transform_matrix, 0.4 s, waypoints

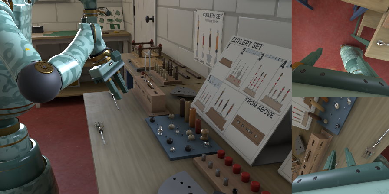R 434 -222 98, 43 -1 -90, -68 -66 -32, 28. L 387 317 190, 0 0 -100, 0 -100 0, 110. Base. Camera 295 -1134 402, 22 92 -33, 97 -24 -1
right matrix: 0.593 -0.680 0.432 0.434 -0.750 -0.661 -0.010 -0.222 0.293 -0.318 -0.902 0.098; gripper: 0.028
left matrix: 1.000 0.001 -0.001 0.387 0.001 -1.000 -0.001 0.317 -0.001 0.001 -1.000 0.190; gripper: 0.110
base: 0.000 0.000 0.000

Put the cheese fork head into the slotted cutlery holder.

right matrix: 0.398 -0.894 0.206 0.399 -0.916 -0.377 0.135 -0.275 -0.043 -0.242 -0.969 0.080
left matrix: 1.000 0.001 0.000 0.387 0.001 -1.000 0.000 0.317 0.000 0.000 -1.000 0.190
